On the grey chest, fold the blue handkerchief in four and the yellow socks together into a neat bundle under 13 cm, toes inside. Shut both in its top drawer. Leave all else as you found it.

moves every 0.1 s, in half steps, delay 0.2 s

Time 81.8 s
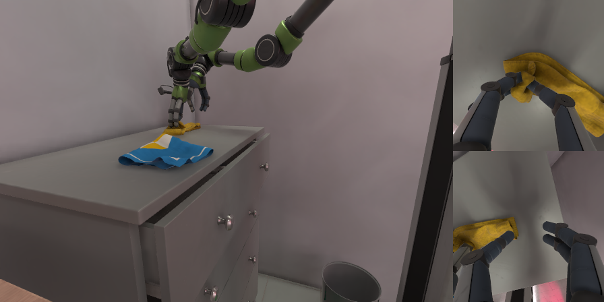C514 R466516511500600499562501578046t500468645i512531646m488531646e539466465 L449528468483595474504527596006t500505645i512491648m488473645e499451391

hold
Li500512496
Lt500500499i500505498
Lt500514501i500491499m500500501
Lt500523501i500483499
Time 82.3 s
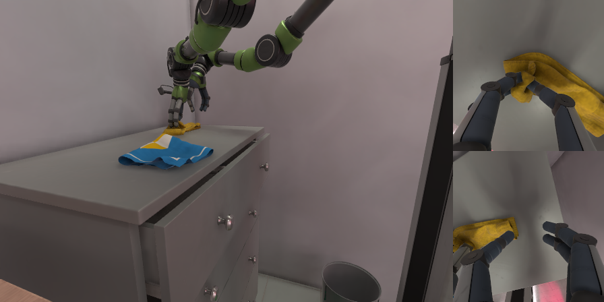C514 R466516511500600499562501578046t500468645i512531646m488531646e539466465 L449528468483595474504527596006t500505645i512491648m488473645e499451391

Lt500524501i500480499
Lt500515500i500486500m500500501
Lt500506499i500494499
Lt500501500i500498500
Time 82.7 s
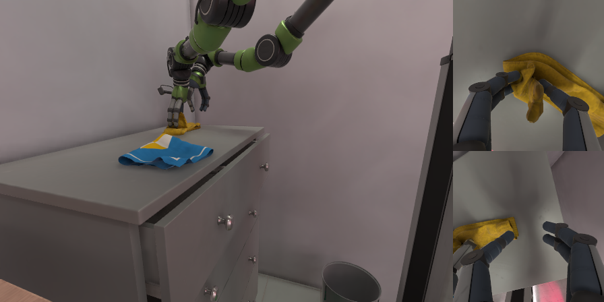C514 R466516511500600499562501578046t500468645i512531646m488531646e539466465 L449528468483595474504527596036t500527646i512475647m488472646e499451391

hold
L503488496
R500498496 L503478501
R499498494502498499500 L503462501505500497500
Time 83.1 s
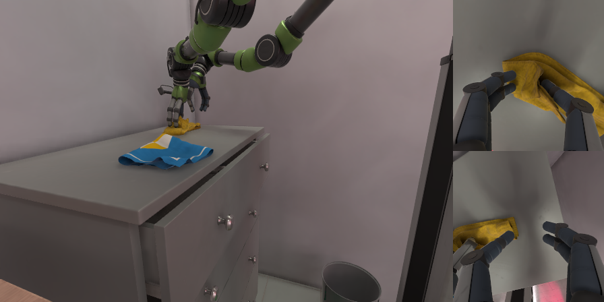C514 R466516511500600499562501578046t500468645i512531646m488531646e539466465 L449528468483595474504527596041t500530646i512472647m488472647e499451391

R500498491 L502448499512500493500
R499498485500496500500 L503442480519502488500
R494498476500496500500 L504440460523502488500
R486500457500492500500 L509452432522504491500
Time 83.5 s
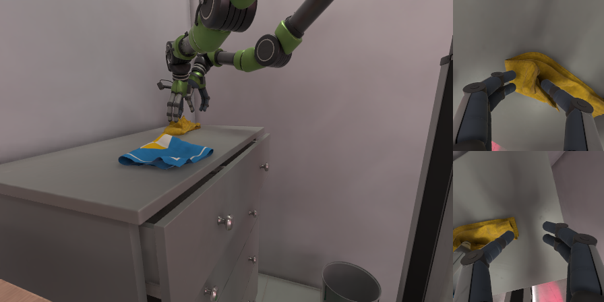C514 R465516511500600500562500579046t500468645i512531646m488531646e539466465 L449522469485596478505523597041t500529646i512472647m488472647e499454389

R482502440500488500500 L511464410520504494500
R481504433500486500500 L515476395514504497500
R482502440500488500500 L516482390512504501500
R487502459 L518484389510504502500
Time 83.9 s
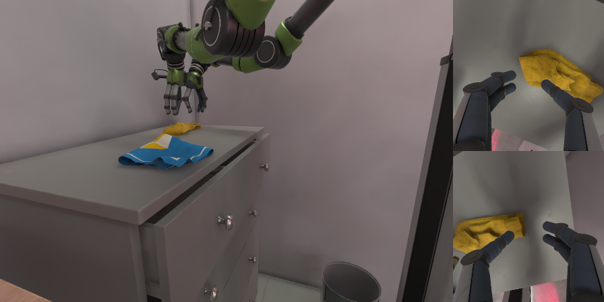C514 R463517504500600500557500582046t500468645i512531646m488531646e539468462 L450514459489599491508510599041t500529646i512472647m488472647e501470376

L518486389510504502500
L516486390510504502500
L516488390510506502500
L516488390510506502500
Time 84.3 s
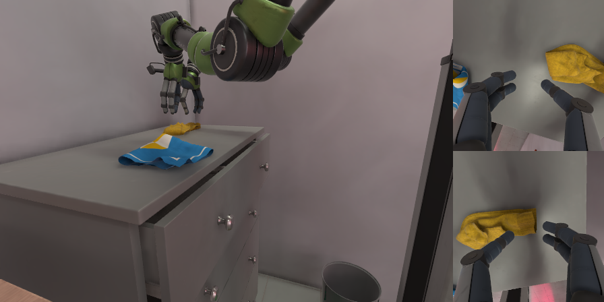C514 R461518498500600500554500584046t500468645i512531646m488531646e538469459 L453512441488599498510503599041t500529646i512472647m488472647e507483361

L516488390508506502500t500502500i500498500m500497500
L515490388505506502500
L514490389502506504500
L513490391500508504500
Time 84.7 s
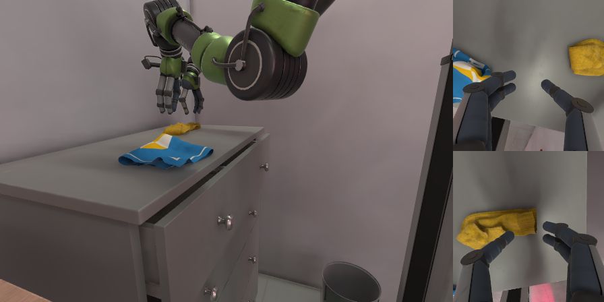C514 R461518498500600499554500584046t500468645i512531646m488531646e538469459 L456510423487599505514497599042t500530646i512471647m488471647e513491347

L513490391499508503500
L514492393499508503500
L511492397499506503500
L511494413499506503500
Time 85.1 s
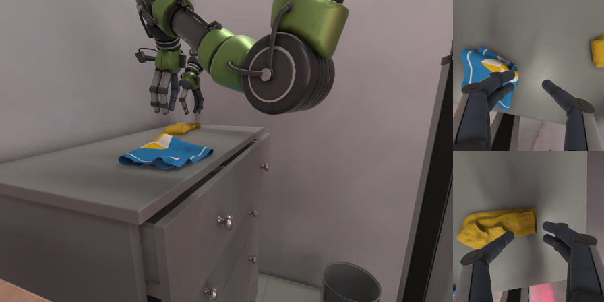C514 R461517498500600499554500584046t500468645i512531646m488531646e538469459 L458508405485599506518497598045t500531646i512470647m488469647e519495335

L509494432
L507496458498504501500
hold
L501498493
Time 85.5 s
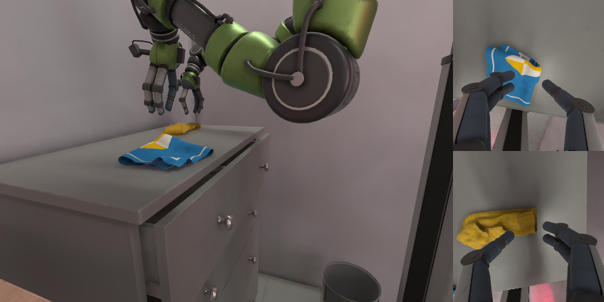C514 R461517498500600499554500584046t500468645i512531646m488531646e538469459 L459507391484598507521497598045t500531646i512470647m488469647e525497328

hold
hold
hold
hold
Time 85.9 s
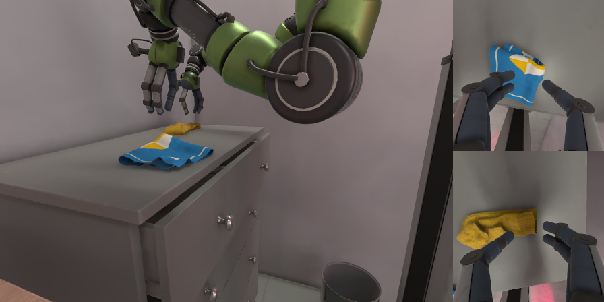C514 R461518498500600499554500584046t500468645i512531646m488531646e538469459 L459507389484598506522497598045t500531646i512470647m488469647e526497327

L500500500
L501500502
hold
hold
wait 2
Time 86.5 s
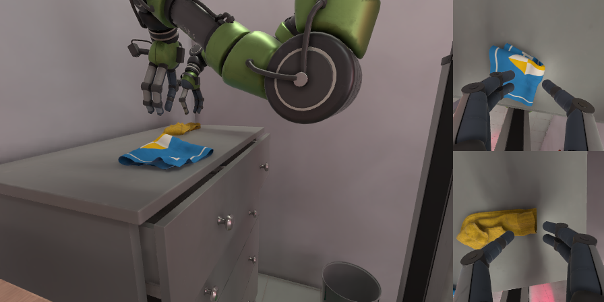C514 R461518498500600499554500584046t500468645i512531646m488531646e538469459 L459507390484598506522498598045t500531646i512470647m488469647e526497327

R504522498496496505500
R504550498490494507500
R504572498487494509500
R504576498487496509500
R502562499
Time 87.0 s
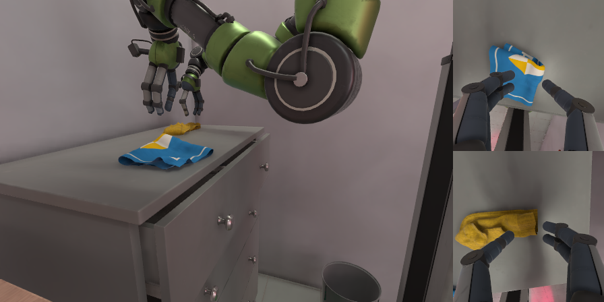C514 R461521498499600497553503585046t500468645i512531646m488531646e538469459 L459507390484598506522497598045t500531646i512470647m488469647e526497327

R504544498495498503500
R503522496
R503508496
L501500497
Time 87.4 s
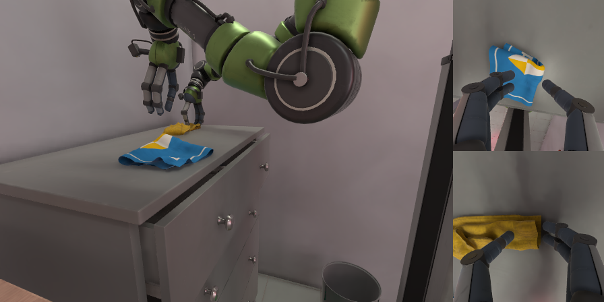C514 R461532498495599491551510586046t500468645i512531646m488531646e538467462 L459507390484598506522498598045t500531646i512470647m488469647e526497327

Ri500500501
hold
hold
Rt500504501i500496501m500496501
R502504495t500504500
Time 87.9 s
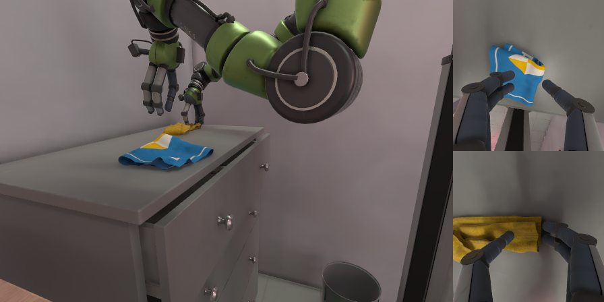C514 R461533498495599491550510586046t500468645i512531646m488531646e538467462 L459507390484598506522497598045t500531646i512470647m488469647e526497327

R501504493t500505500i500495500m500496500
R500506491t500505500i500495500m500495500
R500506491t500505500i500495500m500495500
R500504491t500505500i500495500m500495500
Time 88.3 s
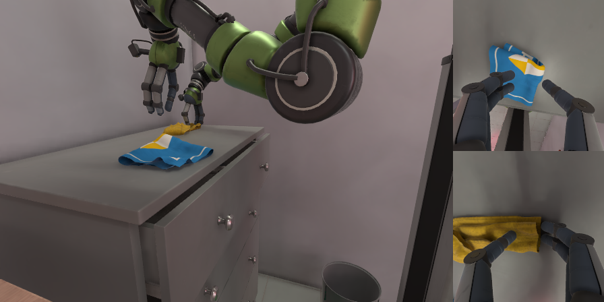C514 R461533498495599491550510586039t500472645i512528647m488528647e538467462 L459507390484598506522498598045t500531646i512470647m488469647e526497327

R500504491t500505500i500495500m500495500
R500504491t500505500i500495500m500495500
R500504491t500505500i500496500
Rt500505500i500496500m500496500
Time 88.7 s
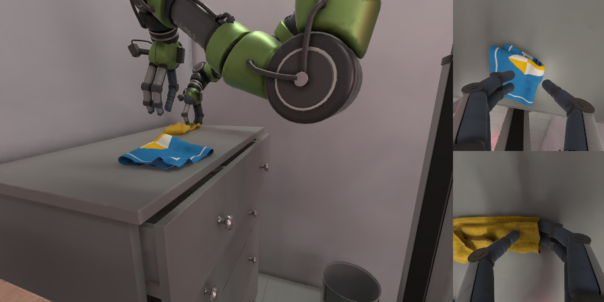C514 R460533497495599491550510586028t500478645i512523646m488523646e537467462 L459507390484598506522498598045t500531646i512470647m488469647e526497327

R500504491t500505500i500496500m500496500
Rt500505500i500496501
R500504491t500505500i500496501m500496501
Rt500505500i500496501m500496501
